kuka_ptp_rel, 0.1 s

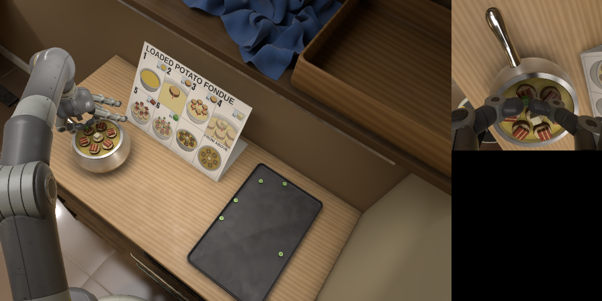R joints -63 42 -1 67 -26 83 47, 390 591 923, 5 -1 -100, 99 -15 5, 5, tips 0 -16 158, 30 120 162, 0 12 160, -30 114 166. Torso joints 648. Base. Camera 285 -141 1923, 36 35 -87, 79 -61 8

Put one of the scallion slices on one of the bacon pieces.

PTP_REL {A1 -0.01, A2 0.04, A3 0.00, A4 0.01, A5 0.02, A6 -0.07, A7 0.04}
GRIP(0.0)
SET_index({index_x 0.0, index_y -1.4, index_z 0.7})
SET_middle({middle_x 0.0, middle_y -1.1, middle_z -0.5})
SET_ring({ring_x 0.0, ring_y -0.3, ring_z 1.1})
